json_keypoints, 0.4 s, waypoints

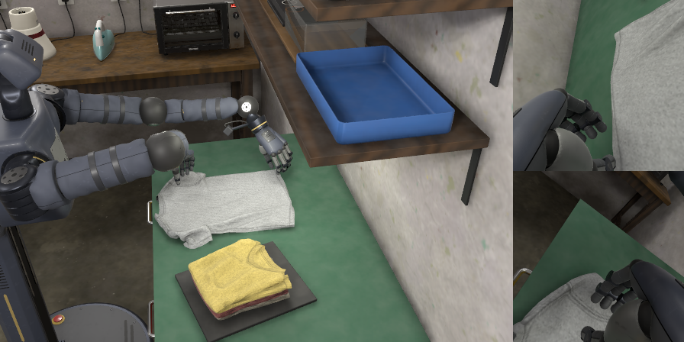R 430 157 860, 0 0 -100, 16 99 0, 30, tips 15 24 124, 21 70 125, 4 70 125, -12 70 122, -27 73 109. L 750 134 858, 21 4 -98, -39 92 -5, 29, tips 15 -25 124, 21 -69 125, 4 -69 126, -13 -69 122, -28 -71 109. Base. Camera 387 -1309 1856, 17 81 -56, 98 -22 -2
{"right": {"points": [429.9, 156.6, 979.7, 426.3, 131.9, 859.6, 434.4, 181.7, 859.7], "thumb": [15.2, 24.3, 124.3], "index": [20.6, 69.5, 125.4], "middle": [4.1, 69.7, 125.3], "ring": [-12.4, 70.2, 121.5], "little": [-27.3, 72.7, 109.2]}, "left": {"points": [724.6, 128.6, 975.3, 740.8, 156.3, 857.1, 760.1, 111.4, 859.3], "thumb": [15.0, -25.0, 124.5], "index": [21.3, -68.9, 125.4], "middle": [3.8, -69.0, 125.7], "ring": [-12.8, -69.5, 121.8], "little": [-27.8, -71.4, 109.0]}, "base": [0.0, 0.0, 0.000]}

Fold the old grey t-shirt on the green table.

{"right": {"points": [444.8, 210.8, 975.1, 441.0, 186.1, 855.0, 449.2, 236.0, 855.1], "thumb": [15.4, 24.0, 124.3], "index": [20.5, 69.8, 125.5], "middle": [4.1, 68.9, 125.1], "little": [-27.2, 72.9, 109.2]}, "left": {"points": [722.4, 170.1, 962.9, 749.0, 196.5, 846.3, 762.5, 149.6, 849.0], "thumb": [15.2, -25.0, 124.5], "index": [21.2, -69.0, 125.9], "middle": [3.8, -69.2, 125.7], "ring": [-12.8, -69.4, 121.1], "little": [-27.7, -71.0, 109.0]}}
